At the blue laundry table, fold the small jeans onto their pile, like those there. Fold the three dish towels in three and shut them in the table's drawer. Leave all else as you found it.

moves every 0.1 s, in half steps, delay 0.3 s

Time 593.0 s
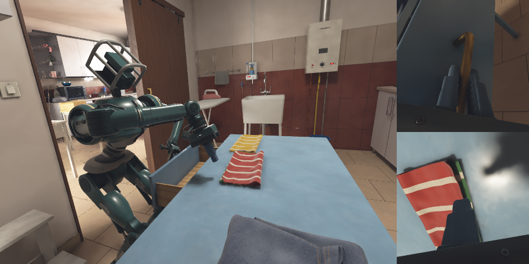C515 R510577426539591483417542536000e424527398 L454619518520528406457589517012e456559627

L483504511
L484504511
L486504510
L484504511
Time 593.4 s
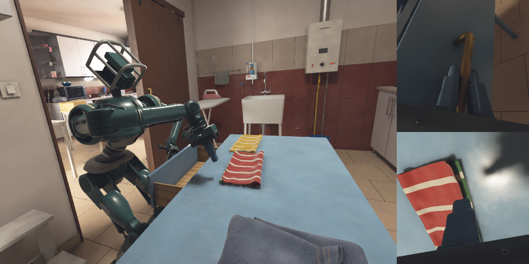C515 R510577426539591483417542536000e424527398 L452619519520528406457588517012e455558628

L484504511
L484504509
L484502509
L482502510
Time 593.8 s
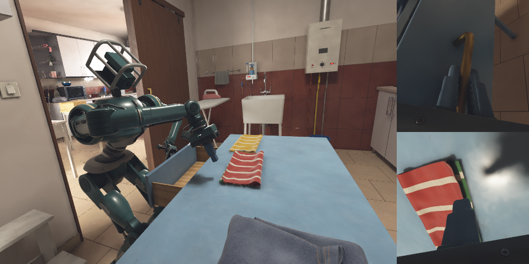C515 R510577426539591483417542536000e424527398 L450619520520528406457589517012e454558628

L484502509
L484502509
L484502509
L482502510
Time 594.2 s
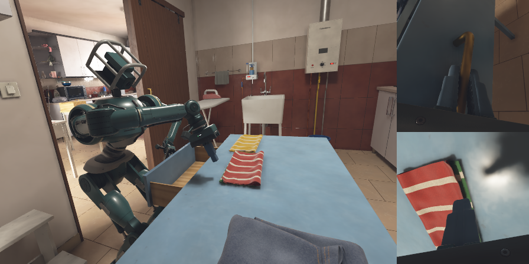C515 R510577426539591483417542536000e424527398 L447619521520528406456588517012e454558628

L484502509
L484502509
L484502509
L484502509
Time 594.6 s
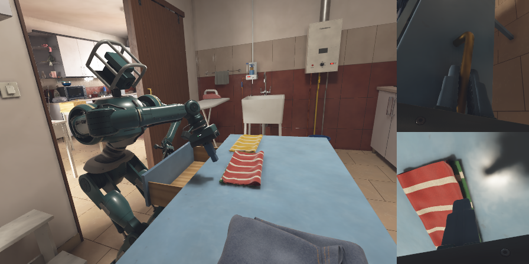C515 R510577426539591483417542536000e423527398 L445619522521528406456588517012e453558629

L483502507
L483502507
L483502507
L487502506
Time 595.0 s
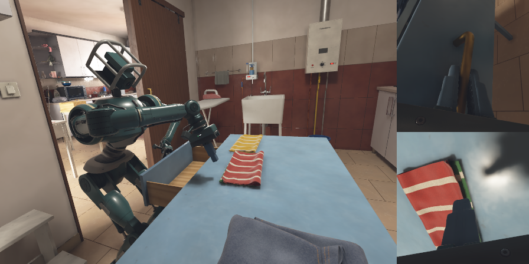C515 R510577426539591483417542536000e424527398 L443619523521528406456588517012e453558629

Le510498497
Le519496494
hold
L495502504e515496494
